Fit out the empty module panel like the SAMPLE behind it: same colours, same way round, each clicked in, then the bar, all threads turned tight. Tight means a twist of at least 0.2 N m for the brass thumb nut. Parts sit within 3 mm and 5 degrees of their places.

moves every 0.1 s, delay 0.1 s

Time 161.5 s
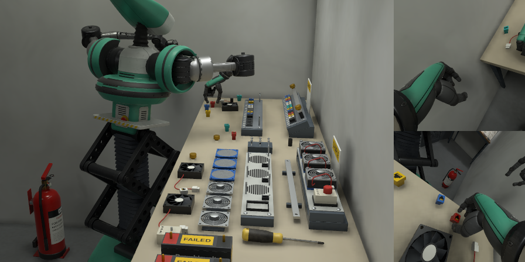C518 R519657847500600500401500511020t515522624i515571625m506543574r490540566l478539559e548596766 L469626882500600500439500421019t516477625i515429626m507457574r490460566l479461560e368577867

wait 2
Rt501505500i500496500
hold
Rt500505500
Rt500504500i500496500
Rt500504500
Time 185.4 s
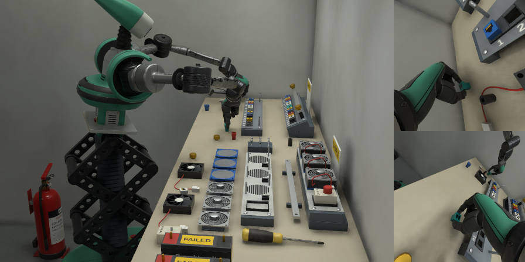C518 R531657748500600500489500599010t515530625i515565626m507544574r490540566l478539560e498587653 L556656878490588546402500479010t515472625i516437627m507457574r490460566l479461560e455587857

Rt500508497i501492497m500500499r500500499l501501499 Lt501489497i501512496m500500498r500499498l500499498
Rt501516495i502485495m500500497r500500497l501500497 Lt502482494i503518493m500500497r500500497l501500497
Rt502521493i503481494 Lt502479493i503519493m500500497r500500497l501500497
Rm500500497r500500497l501500497 Lt502478493i503520493m500500497r500500497l501500497
R499498500m500500497r500500497l501501497 L500497500t502479493m500500497r500500497
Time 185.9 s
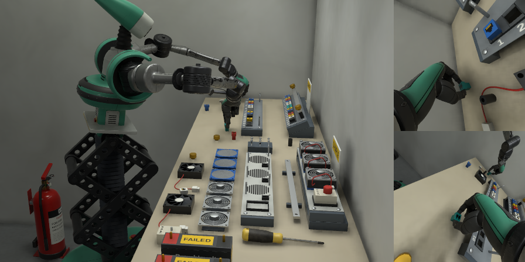C518 R531657748500600500489500599007t515531624i516564625m507544571r490540563l479539557e498587653 L556656878490588546402500479008t515471624i515438626m507457571r490460563l479461557e455587857

R499494500m500500497 L500493500i504521492m500500497r500500497l500500498
R500488499500502500500t502519494m500500497r500500497l500500498 L500485497m500500497r500500497l500500498
R502482498500504500500m500500497r500501497l500500498 L500477493500501500500
R504477495500510500500 L500470485500502500500m500500497r500499497l500499498
R507475492500518500500m500500497r500501498l500501498 L501465474500503500500
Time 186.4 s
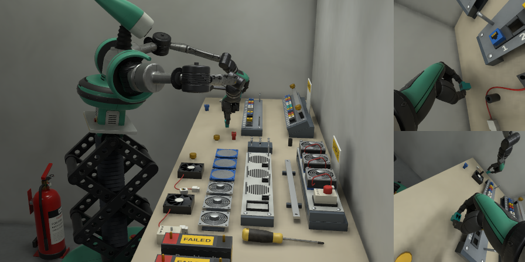C518 R531650748500600500496500600007t515532624i516564625m507544566r490540559l479540553e497585651 L556648875491588546402500480008t515470624i517438626m507457567r490460559l479460553e454584857

R510476488500526501500e486488484 L502465462500504500500m500500497l500499498e500481496
R513477484500533501500m500500497r500501498e483488484 L503469452500506500500e503481493
R515478483500537500500e483490485 L504477446500507501500m500499498r499499499l500499499e505484489
R515478483500539500500m500501498r500501499l500501499e486493488 L504487442500507501500e510489487
R515478483500539500500e489493491 L504494439500507500500e513491486
